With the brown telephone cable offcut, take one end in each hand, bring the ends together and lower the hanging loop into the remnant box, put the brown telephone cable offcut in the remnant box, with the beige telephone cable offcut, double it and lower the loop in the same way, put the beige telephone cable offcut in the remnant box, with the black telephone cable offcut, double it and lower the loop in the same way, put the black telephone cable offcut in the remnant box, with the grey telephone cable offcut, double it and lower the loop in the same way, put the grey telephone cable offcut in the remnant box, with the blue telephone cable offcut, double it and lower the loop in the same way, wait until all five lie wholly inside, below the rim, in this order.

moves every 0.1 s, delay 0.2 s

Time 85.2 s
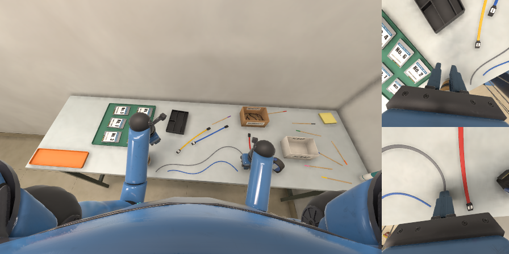C559 R572698308500600500600500500000e551651232 L457674336502598519558514420024e448652254

R505480501501482499500
R506476503503478498500
R507474506504476498500 L500499500
R507474510505475497500
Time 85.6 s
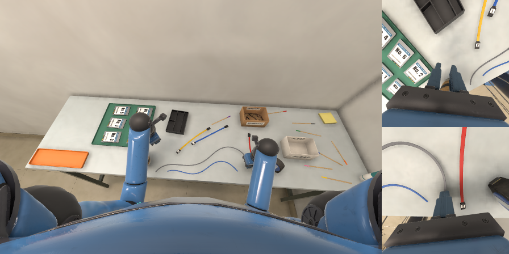C559 R574692308501600502598499522000e551651233 L457674336502598519558514420024e448652254

R506476515506474496500
R505478519506474495500
R505478522507474495500
R505478522506475494500
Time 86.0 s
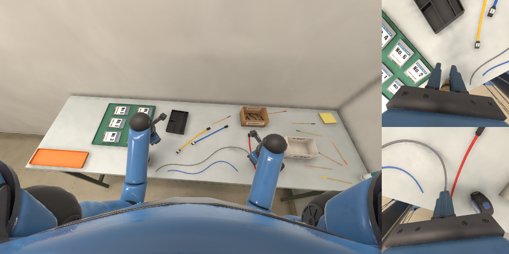C559 R578679315504599512579489561000e553652238 L457674336502598519558514420024e448652254

R504479522506475493500
R502480523506475493500
R500480523505475493500
R497481524504475492500
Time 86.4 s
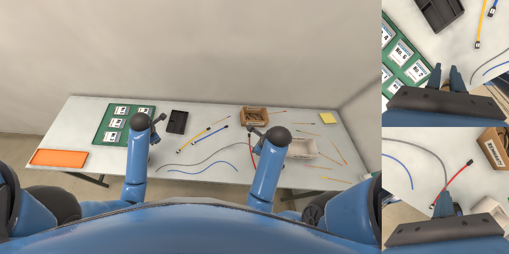C559 R579671324507597522552478582000e555652244 L457674336502598519558514420024e448652254

R494483525504475492500
R493483525503475492500
R493483524503476492500
R493485522503479493500
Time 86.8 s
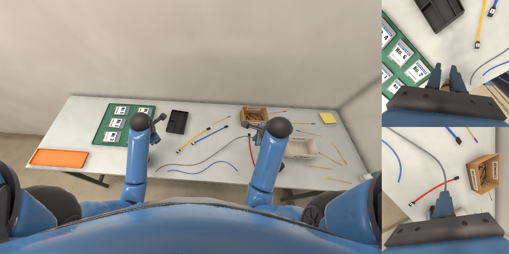C559 R577662336508594532509468594000e557652253 L457674336502598519558514420024e448652254

R495488519502482494500
R496491514502487496500
R498494508501492497500
R499498503
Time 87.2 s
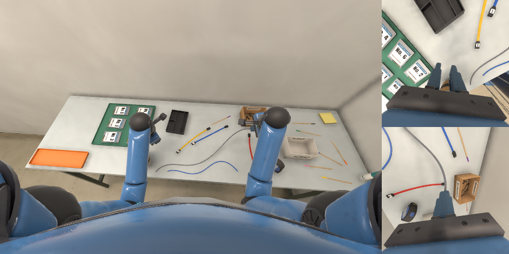C559 R575657344508593537482465592000e558651260 L457674336502598519558514420024e448652254

R500499501501499500500
hold
R500500499500500500500
hold
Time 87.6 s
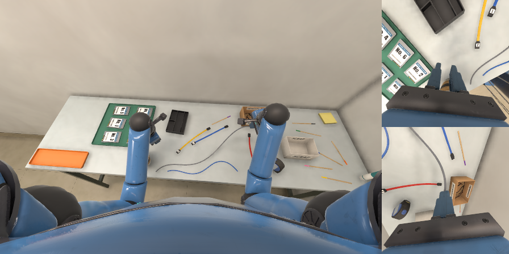C559 R575656345507592538477464591000e558651261 L457674336502598519558514420024e448652254

B501493502
B502481505
B504468508
B505458510
